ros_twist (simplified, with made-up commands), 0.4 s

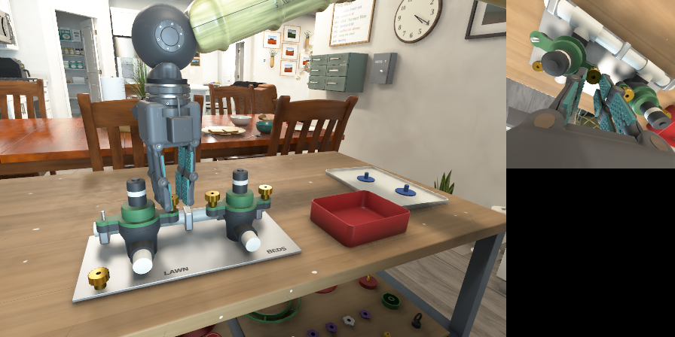R 647 290 918, 0 0 -100, 5 -100 0, 23. Camera 221 424 1105, 79 -53 -31, -55 -83 4

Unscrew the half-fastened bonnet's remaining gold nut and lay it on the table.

twist: {linear: {x: 0.014, y: -0.024, z: 0.000}, angular: {x: 0.00, y: 0.00, z: 1.98}}
gripper: {position: 0.020}
